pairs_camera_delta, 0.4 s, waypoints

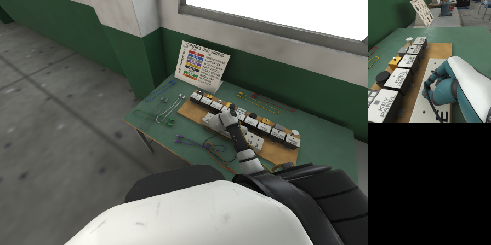R 352 33 756, 47 -2 88, 77 50 -40, 0, tips 15 35 125, 16 57 126, 6 43 74, -10 40 66, -21 39 60. Base. Head -12 57. Camera 762, 0 -54 -84

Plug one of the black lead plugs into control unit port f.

position x=+0 y=+4 z=+6 thumb thumb_x=+1 thumb_y=+11 thumb_z=-3 index index_x=+2 index_y=-12 index_z=-4 middle middle_x=+0 middle_y=+0 middle_z=-3 ring ring_x=+0 ring_y=+0 ring_z=-3 little little_x=+1 little_y=+0 little_z=-3 | base forward=+0 left=+0 turn_left=+0.0
